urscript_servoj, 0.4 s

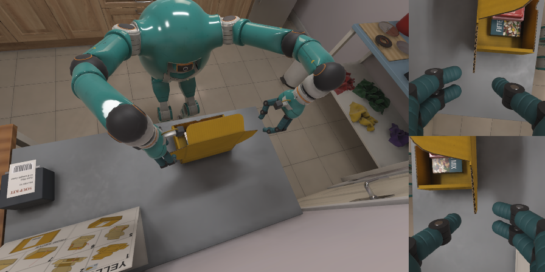R joints 138 57 -76 49 -62 108 -150, 613 -192 242, -4 31 -95, 100 2 -3, 34, tips 0 -26 145, 12 25 147, -12 25 147. L joints 139 59 -77 57 -60 103 -141, 601 161 243, -1 -32 -95, -100 -3 2, 33, tips 0 25 145, 12 -25 147, -12 -25 147. Torso joints 349. Base. Camera 810 -226 798, -35 26 -90, 31 94 15
servoj([2.4137, 1.0004, -1.3329, 0.8544, -1.0844, 1.8835, -2.6107]) # right
rq_move(187) # right
set_thumb([0.000, -0.026, 0.145]) # right
set_index([0.012, 0.025, 0.147]) # right
set_middle([-0.012, 0.025, 0.147]) # right
servoj([2.4281, 1.0258, -1.3483, 1.0018, -1.0402, 1.7990, -2.4528]) # left
rq_move(188) # left
set_thumb([0.000, 0.025, 0.145]) # left
set_index([0.012, -0.025, 0.147]) # left
set_middle([-0.012, -0.025, 0.147]) # left
set_torso([0.349])
set_base([0.000, 0.000, 0.0000])

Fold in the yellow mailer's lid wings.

servoj([2.3503, 1.0464, -1.3227, 0.9957, -1.0815, 1.7989, -2.5389]) # right
set_thumb([0.000, -0.027, 0.145]) # right
servoj([2.3750, 1.0088, -1.3448, 1.0381, -1.0488, 1.7476, -2.4563]) # left
set_thumb([0.000, 0.026, 0.145]) # left
